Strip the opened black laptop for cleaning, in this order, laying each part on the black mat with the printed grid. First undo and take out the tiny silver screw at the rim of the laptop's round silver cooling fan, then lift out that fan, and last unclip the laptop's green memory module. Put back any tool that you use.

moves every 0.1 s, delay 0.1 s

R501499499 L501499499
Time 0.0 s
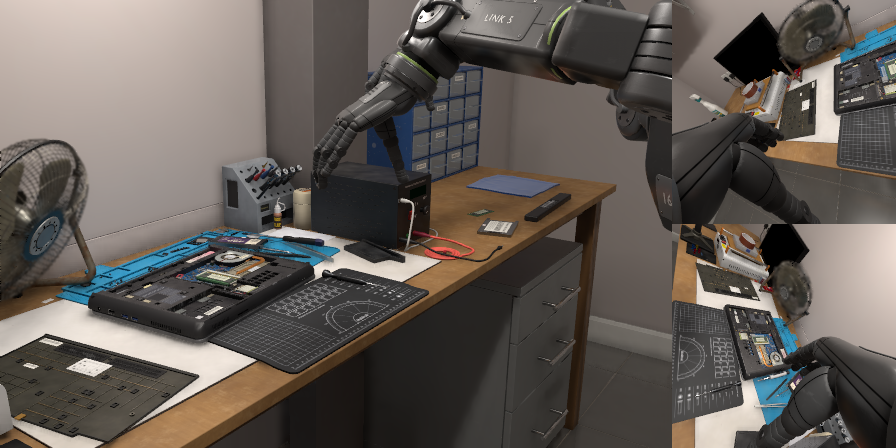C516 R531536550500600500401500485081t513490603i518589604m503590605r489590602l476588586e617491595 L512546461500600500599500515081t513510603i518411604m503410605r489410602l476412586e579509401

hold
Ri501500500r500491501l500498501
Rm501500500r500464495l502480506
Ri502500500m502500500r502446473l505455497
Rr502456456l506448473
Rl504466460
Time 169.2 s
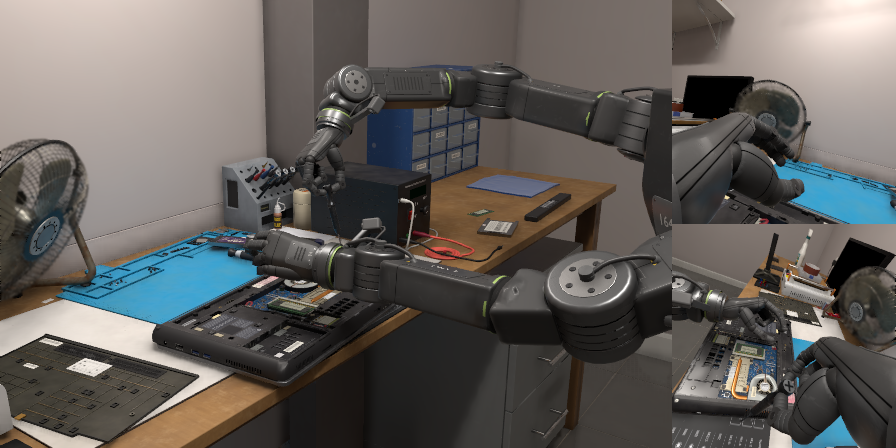C516 R502572538524594475423503436002t514528589i515549591m505538553r491536547l482535542e578535591 L477586506451542576581553522023t513478605i520443606m505443605r492466555l482467550e574572429

R526502504492478493500 L493500498481498511500e496489510
R526505504493478493500 L493501498481498511500e497491511
R524514504493480494500 L493501499481498511500
R522523503494482494500 L493501499481499510500
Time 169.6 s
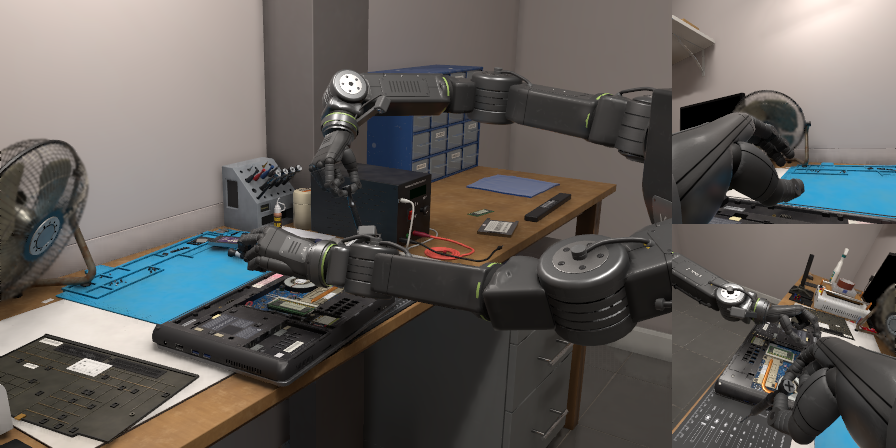C516 R510573540535590475439502421002t514528589i515549591m505538553r491536547l482535542e578537591 L475586505445551566575565512023t513478605i520443606m505443605r492466555l482467550e573570431

R516529502 L493501499480498510500
R509529500498493497500e495510496 L493501499481498511500
R504524499e496505496 L494502499481498511500
R501519499500499500500e496505497 L493501498481499511500
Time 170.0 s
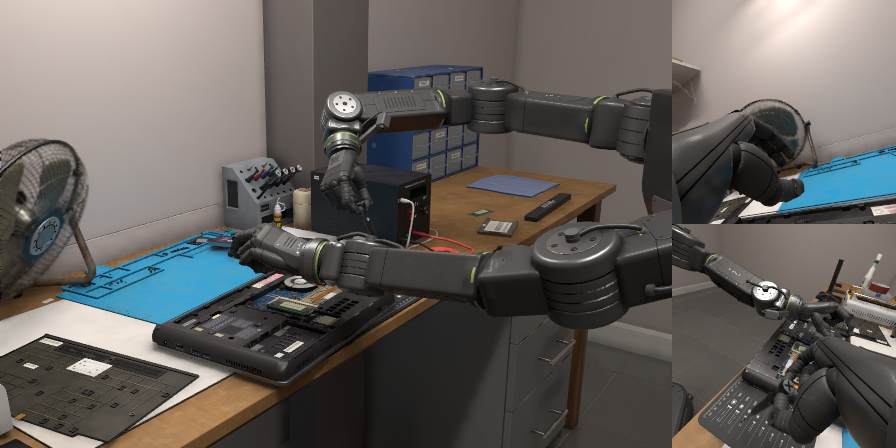C516 R515582541544587476452500412002t514528589i515549591m505538553r491536547l482535543e577541590 L471588504437558551565576496023t513478605i520443606m505443605r492466555l482467550e572567436

R498516501502500503500 L494501499481499511500
R494515504503500505500 L494501499481499510500
R491512506504500507500 L495502499484499509500
R490510507505500508500 L497501499487499507500
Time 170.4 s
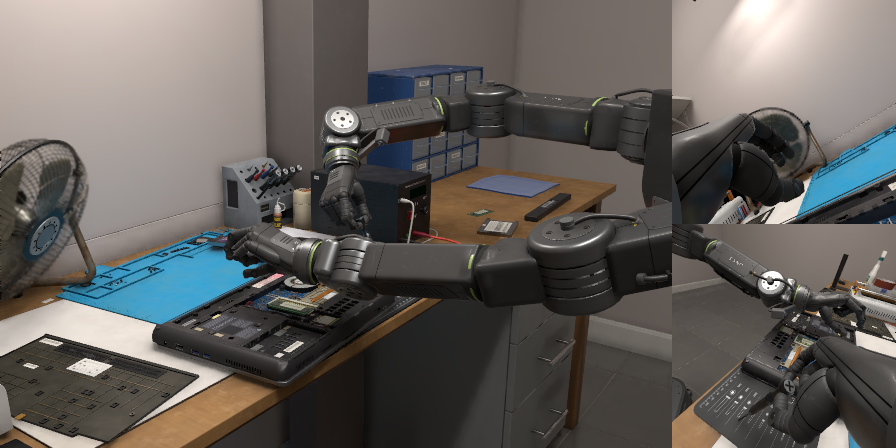C516 R514588542542588477453500412002t514528589i515549591m505538553r491536547l482535542e577542590 L468589504430560539557580481023t513478605i520443606m505443605r492466555l482467550e572565440

R491510507505500508500 L499500498
R491510507505500508500
R491511506505500508500 L502498499499499501500
R492511506505500508500
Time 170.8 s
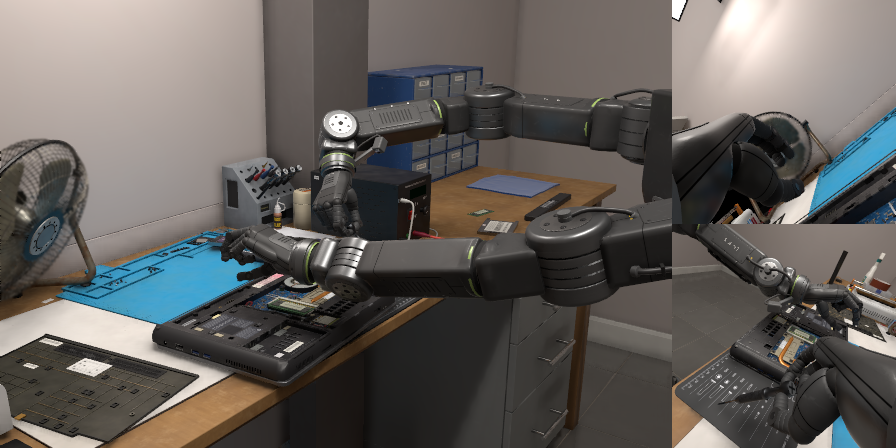C516 R510591545534592482453500412002t514528589i515548591m505538553r491536547l482535542e576543589 L467589504426559532553580472023t513478605i520443606m505443605r492466555l482467550e573565444

R492512506505500509500
R493512506505500509500
R494512505505500509500
R494511504504500508500
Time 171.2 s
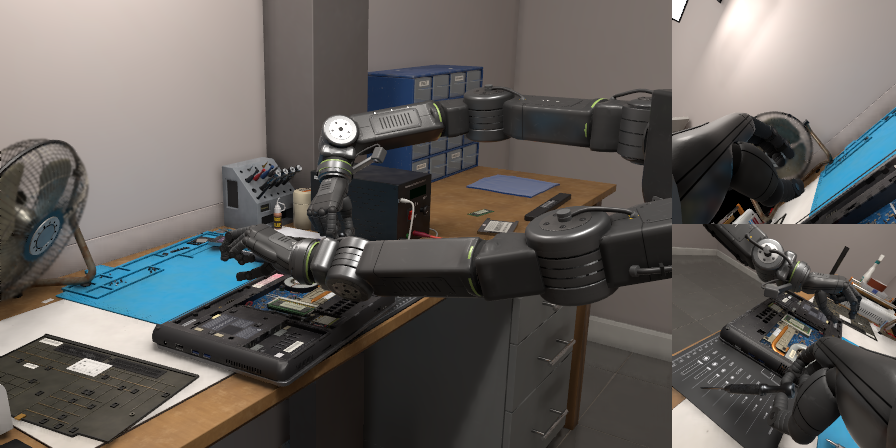C516 R507596547526596486453500412002t514528589i515548591m505538553r491536547l482535542e576544589 L467589504426559531553580472023t513478605i520443606m505443605r492466555l482467550e573565444

R496508503503500506500
hold
hold
hold
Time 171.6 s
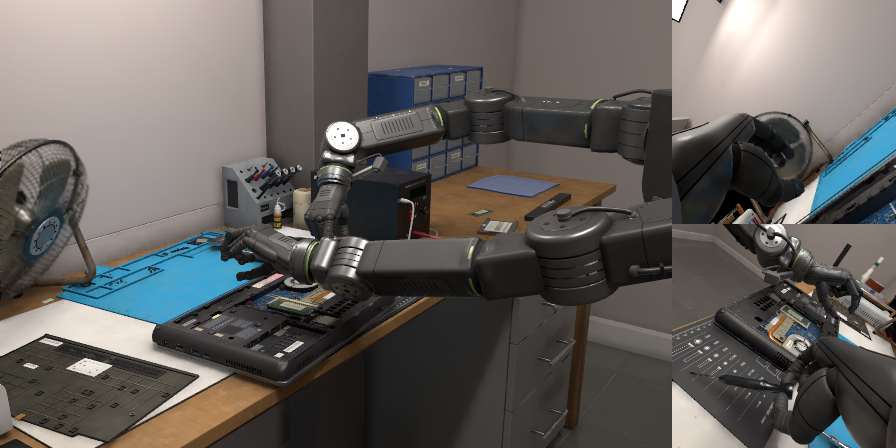C516 R505599548518598490453500412002t514528589i515549591m505538553r491536547l482535542e577545590 L467589504426559531553580472023t513478605i520443606m505443605r492466555l482467550e573565444

hold
hold
hold
L503499498
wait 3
R500504500502500503500
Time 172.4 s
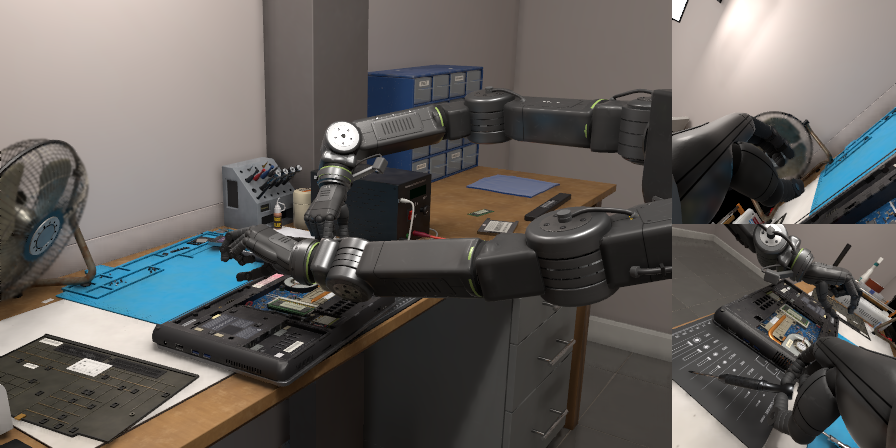C516 R505599548518598490453500412002t514528589i515549591m505538553r491536547l482535542e577545590 L467589504426559531553580472023t513478605i520443606m505443605r492466555l482467550e573565444

R499509501503500505500
R498513502504500507500t503513494i503486491
R498514502504500508500
R499514502504501508500
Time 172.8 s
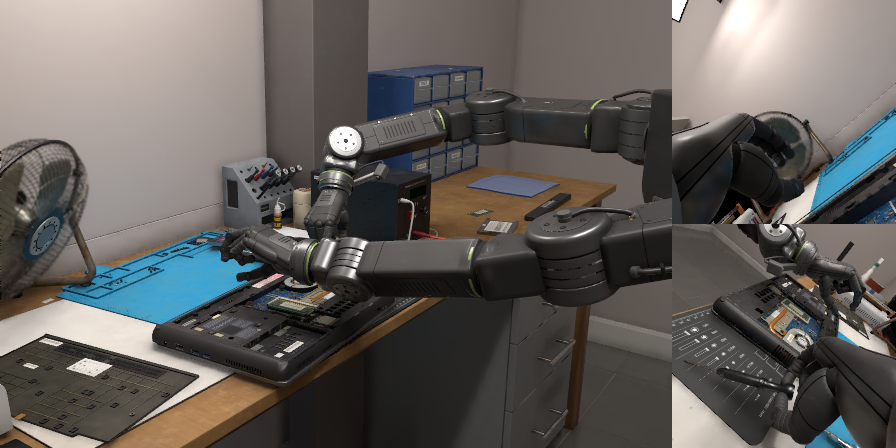C516 R504602549513599493453500412002t514528589i515548591m505538553r491536547l482535543e578546590 L467589504426559531553580472023t513478605i520443606m505443605r492466555l482467550e573565444

R499515502505501508500
R500515502505500508500e504501503
R500515501505500508500
R501511500503500506500
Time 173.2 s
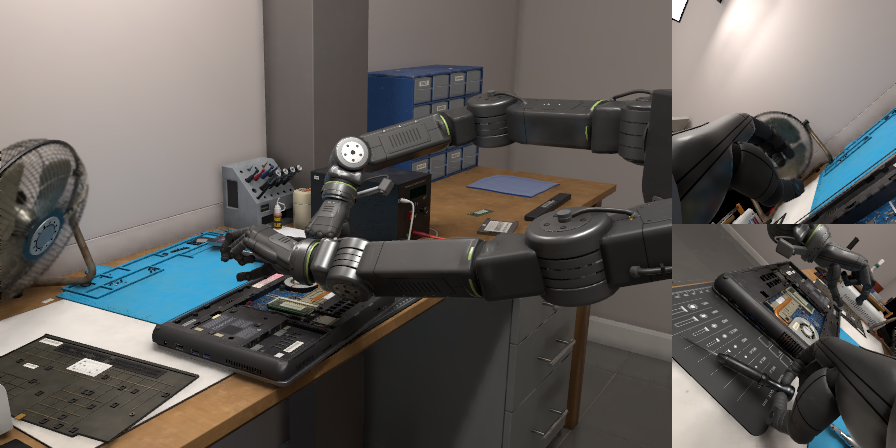C516 R503607550504600498452500412002t515528590i516548591m505538553r491536547l482535542e579547592 L467589504426559531553580472023t513478605i520443606m505443605r492466555l482467550e573565444

R501508500
R501506500
R501505499
R501503499
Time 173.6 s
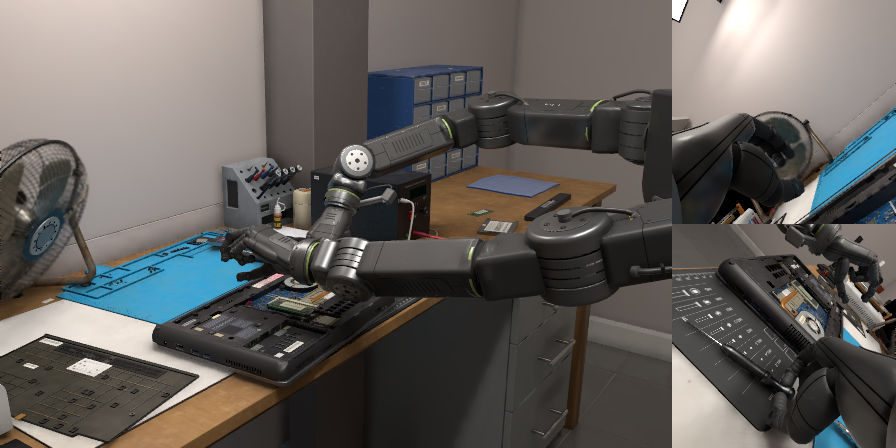C516 R503611551500600500452500412003t515528590i516548591m505538553r491536547l482535542e580547592 L467589504426559531553580472023t513478605i520443606m505443605r492466555l482467550e573565444

hold
hold
Rt501507497i501493496
Rt500500501i500499500
Rt500499500i500501500
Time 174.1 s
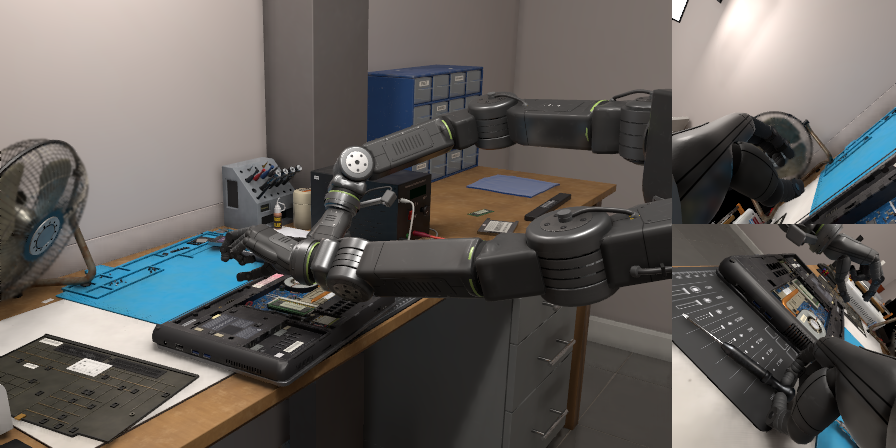C516 R503611551500600500452500412003t515527590i516548591m505538553r491536547l482535542e580548592 L467589503426559531553580472023t513478605i520443606m505443605r492466555l482467550e573565444

Rt500499500i500501500
Rt500498500i500502500
Rt500497500i500502500
Rt499493501i499509500m500499503r500498502l500500502
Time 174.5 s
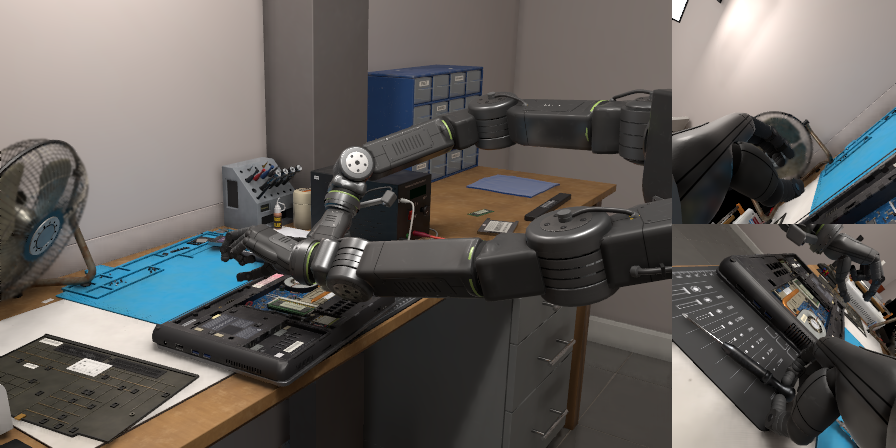C516 R503611551500600500452500412006t515525590i515550591m505538553r491536547l482535542e580548592 L467589504426559531553580472023t513478605i520443606m505443605r492466555l482467550e573565444

Rt499493501i499510500m500499506r500499502l500499503
Rt499493500i499510500m500499507r500498505l501498505
Rt499495500i499506500m500500505r500500504l500499503
Rt499500500i499502501m500500504r500499506l501499505
